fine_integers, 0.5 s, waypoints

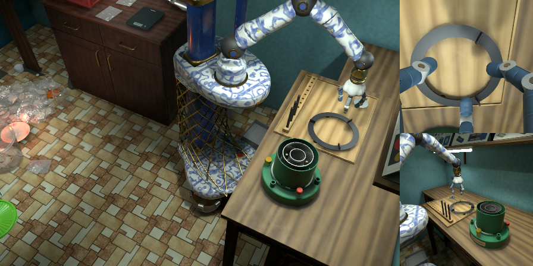R 511 299 151, 3 5 -100, 99 -17 3, 64, tips 0 -48 147, 32 18 147, -31 18 147. Base. Camera 1014 -939 1340, -51 40 -76, 62 78 0
51102,29930,15143,-23865,-20199,-895,6426,0,-4844,14697,3156,1824,14664,-3078,1768,14661,0,0,0

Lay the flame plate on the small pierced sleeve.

49104,43036,10882,-23755,-20261,-1255,3099,0,-2466,14704,1806,1025,14677,-1731,1070,14676,3,-2,0
